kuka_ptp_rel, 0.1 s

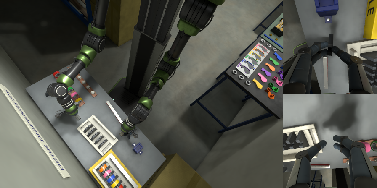R joints -7 21 69 37 -76 107, 610 -95 950, 0 -1 -100, -26 -97 1, 17, tips 0 -18 145, 12 17 146, -12 16 146. L joints 3 -3 97 15 -55 143, 520 236 931, 7 13 -99, 89 -45 0, 7, tips 0 13 144, 12 -12 146, -12 -11 146. Torso joints 806. Base. Camera 740 271 1916, -45 -10 -89, -51 84 17

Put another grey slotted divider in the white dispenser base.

R: PTP_REL {A1 2.61, A2 -0.84, A3 1.19, A4 0.36, A5 -1.46, A6 -1.39}
R: GRIP(17.3)
L: PTP_REL {A1 0.47, A2 1.46, A3 -0.50, A4 3.07, A5 -2.92, A6 -4.45}
L: GRIP(0.0)
